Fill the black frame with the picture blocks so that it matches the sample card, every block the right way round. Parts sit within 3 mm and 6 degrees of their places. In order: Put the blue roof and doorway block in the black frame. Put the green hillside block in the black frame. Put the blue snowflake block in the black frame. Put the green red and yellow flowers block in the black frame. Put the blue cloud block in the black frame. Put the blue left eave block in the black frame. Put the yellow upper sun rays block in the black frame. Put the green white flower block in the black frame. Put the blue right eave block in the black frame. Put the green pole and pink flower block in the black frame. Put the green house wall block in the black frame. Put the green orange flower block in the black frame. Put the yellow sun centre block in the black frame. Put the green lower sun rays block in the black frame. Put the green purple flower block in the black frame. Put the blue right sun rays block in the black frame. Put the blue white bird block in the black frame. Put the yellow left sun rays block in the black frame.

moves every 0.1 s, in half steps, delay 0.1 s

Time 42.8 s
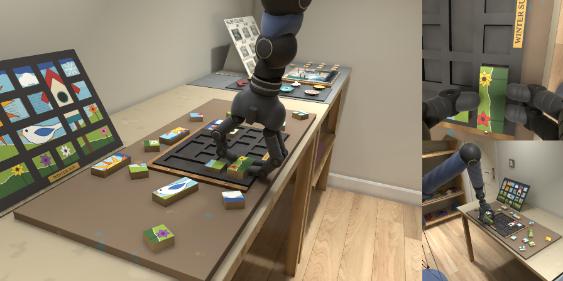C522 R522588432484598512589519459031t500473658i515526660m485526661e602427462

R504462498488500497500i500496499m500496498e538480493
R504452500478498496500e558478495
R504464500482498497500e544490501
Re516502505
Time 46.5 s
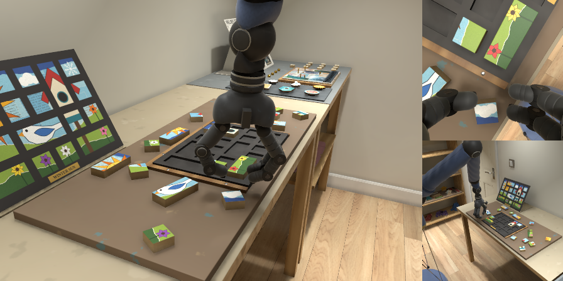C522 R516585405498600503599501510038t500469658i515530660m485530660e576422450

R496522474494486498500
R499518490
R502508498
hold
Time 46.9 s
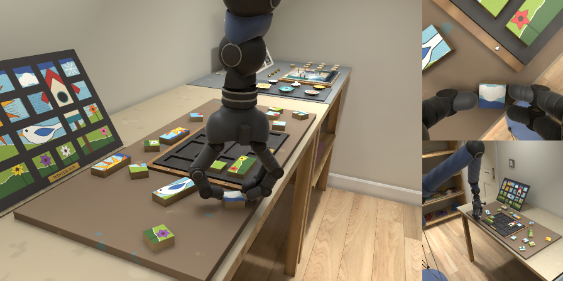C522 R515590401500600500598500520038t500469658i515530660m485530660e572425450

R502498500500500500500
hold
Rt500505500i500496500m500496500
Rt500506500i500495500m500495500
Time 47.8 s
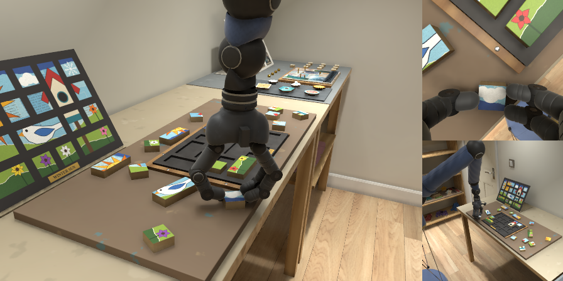C522 R515590401500600500598500520032t500472658i515526660m485526660e572425451

R502482498t500503499i500497499
R500470500500502500500m500498500
R491464515500510500500t500502500i500497499m500497499
R481464534502522500500t500503499
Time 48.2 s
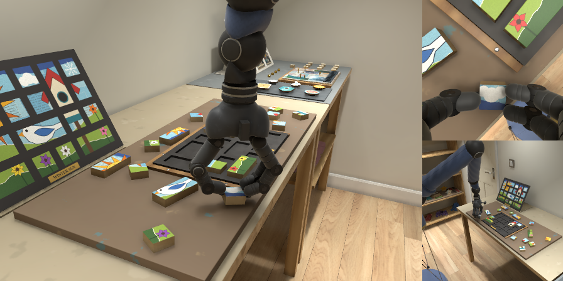C522 R514585402500600500599500516029t500473658i515525660m485525660e576423451

R480470556504544502500t500504499i500496499m500496499
R488476571504562502500
R492484583506574504500m500496499e544510527
R495488589506580506500t500505498e538514523
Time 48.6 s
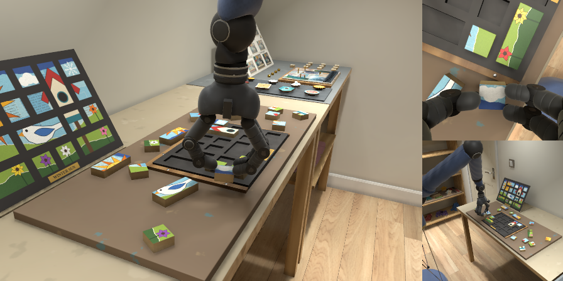C522 R511581417499600502597502475029t500473659i515525660m485525660e585423455

R491492591506580506500
R485496593506580506500
R481498594506580506500
R481498594507580508500
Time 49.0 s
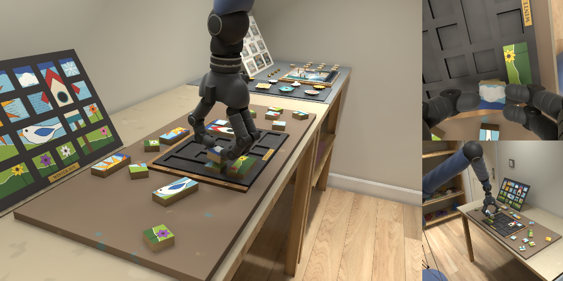C522 R508580437498600507566507425029t500473659i515525660m485525660e592428460

R483496596507580509500e520528521
R481496596505580512500e518530521
R483496596505580512500
R481496596505580512500
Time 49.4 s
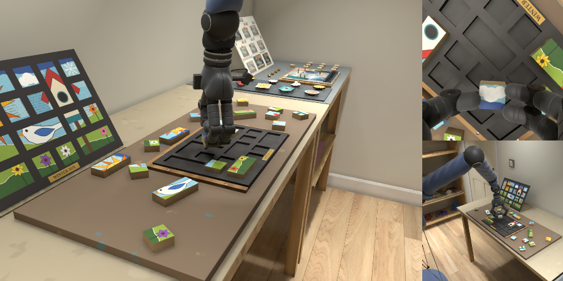C522 R504580455496599511520511403029t500473659i515525660m485525660e596432463

R483498590505576512500
R484498581505568512500
R491498561503552510500
R493498539503534508500
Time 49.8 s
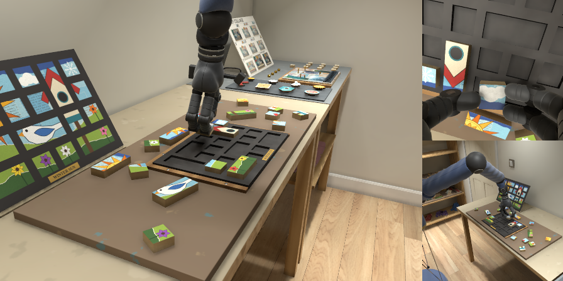C522 R501580475495599515463512408029t500473659i515525660m485525660e600440469

R497498516502516504500
hold
hold
hold
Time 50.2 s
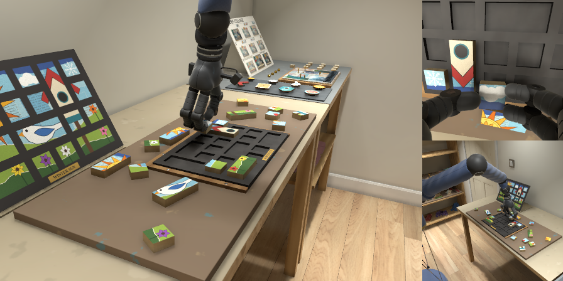C522 R500581478495598516457512411029t500473659i515525660m485525660e600442469

R506512498498498498500
R508526497494498498500e491524509
R506528498494500498500
R504514498
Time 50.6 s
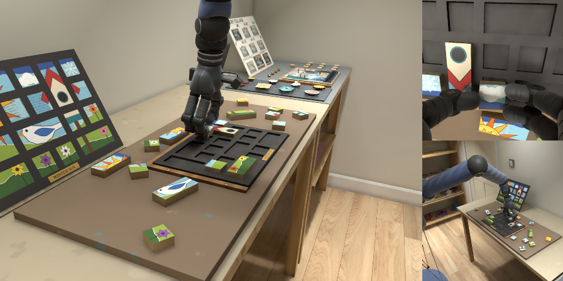C522 R501585477496599514457511410029t500473659i515525660m485525660e599443470

R504504494
R503498492500500500500
R500498496493500491500e479530508
R496502500486500481500e461550511
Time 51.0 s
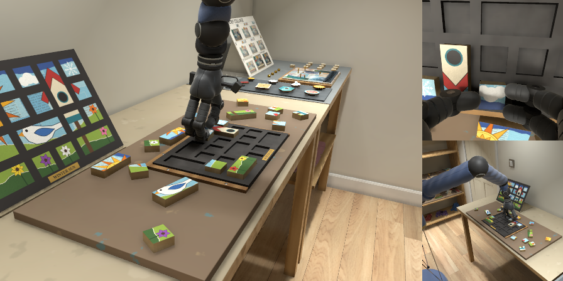C522 R501586477496599513457510410029t500473659i515524660m485525660e599445470

R496506504481500487500e481558518
R502506506478500500500
R506500506482500505500i500496498m500495498
hold
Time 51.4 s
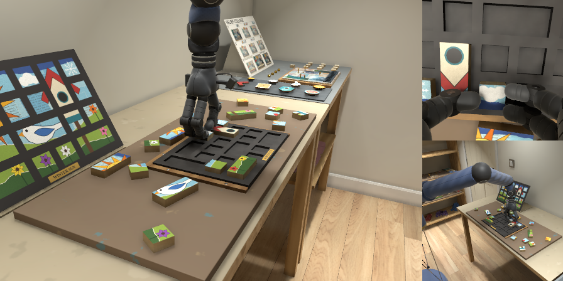C522 R501588478502600499458500409029t500473658i515525660m485525660e598453474

hold
Rt500504499m500495498
R502496498t500502499i500498499m500498499
R502494498t500499500i500501500m500501500
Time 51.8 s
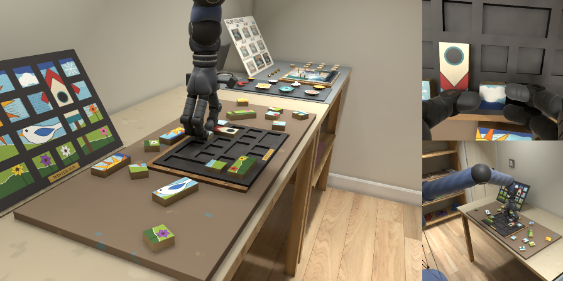C522 R501587477502600497458498409029t500473658i515525660m485525660e599455474

R502492498t500498500i500502500m500502500
R502480498t500496500i500504500m500504500
R502472502500498500500i500504500m500504500
R499476514500494500500
